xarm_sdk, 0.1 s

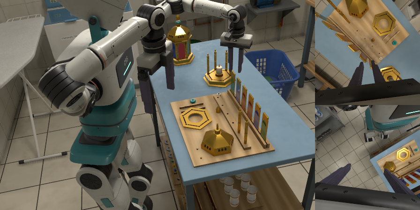R 320 -220 402, 0 0 -100, 32 95 0, 128. L 552 306 201, 0 0 -100, -96 26 0, 29. Base. Camera 534 -1049 982, -21 79 -58, 98 19 -10
right.set_servo_cartesian([320.1, -219.6, 402.4, -180.0, -0.2, 161.1])
right.set_gripper_position(850)
left.set_servo_cartesian([552.2, 306.4, 200.6, -179.9, 0.2, -105.3])
left.set_gripper_position(196)
base.move(0.0, 0.0, 0.0)

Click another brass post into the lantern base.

right.set_servo_cartesian([320.1, -219.8, 402.3, -180.0, -0.2, 161.1])
left.set_servo_cartesian([557.6, 253.6, 204.1, -179.9, 0.0, -107.4])
